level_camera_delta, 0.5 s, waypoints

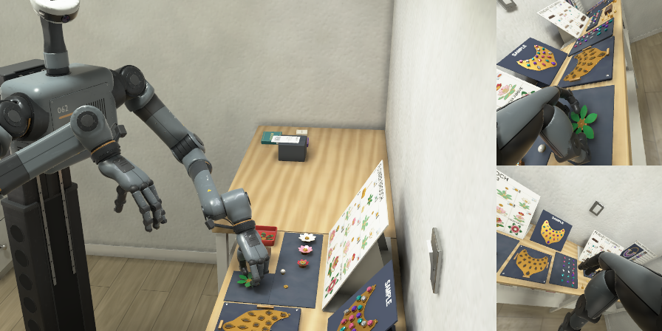R -251 611 1215, 0 100 0, 84 0 -55, 96, tips 17 -13 122, 29 106 123, 6 107 125, -18 107 121. L -10 959 1482, -1 100 1, -51 -1 86, 21, tips 17 -20 108, 26 -72 109, 6 -44 71, -13 -41 63. Base. Camera 967, -1 38 92, 100 2 0

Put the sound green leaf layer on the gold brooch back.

R500500500 L504472513500500500496t501498499i500503499m500500499r500500499 B500500500
